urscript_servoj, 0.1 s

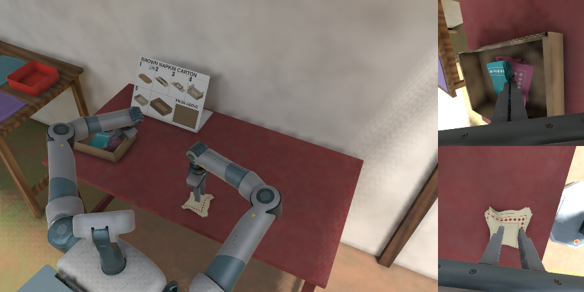R joints 101 5 -95 89 -80 87 -17, 571 83 867, 0 -1 -100, -99 -17 0, 30. L joints 105 56 -118 78 68 -98 33, 623 663 848, -14 63 -77, 17 -75 -64, 2. Torso joints 548. Base. Camera -229 -520 2158, 60 38 -70, 56 -83 2
servoj([1.7571, 0.0940, -1.6572, 1.5543, -1.3895, 1.5100, -0.2965]) # right
rq_move(195) # right
servoj([1.8289, 0.9687, -2.0543, 1.3586, 1.1841, -1.7178, 0.5815]) # left
rq_move(251) # left
set_torso([0.548])
set_base([0.000, 0.000, 0.0000])

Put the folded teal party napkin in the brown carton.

servoj([1.8297, 0.9681, -2.0536, 1.3574, 1.1855, -1.7192, 0.5795]) # left
rq_move(227) # left
set_base([0.000, 0.000, -0.0001])
